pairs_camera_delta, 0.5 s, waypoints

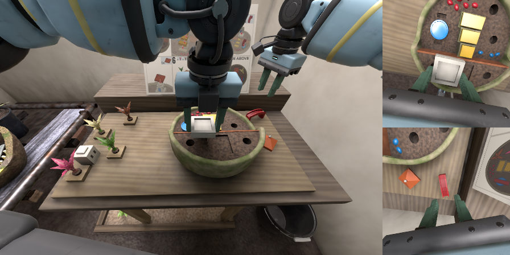R 264 -132 447, 2 69 72, -38 -66 65, 36. L 28 -4 306, 0 70 72, 100 1 0, 57. Base. Head 9 46. Camera 377, 0 -69 -72

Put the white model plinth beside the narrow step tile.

R: position x=+0 y=+0 z=+0 | L: position x=+44 y=+31 z=+2 rotation rx=-0.1 ry=-1.5 rz=-1.9 grip=-8 | base forward=+0 left=+0 turn_left=+0.0
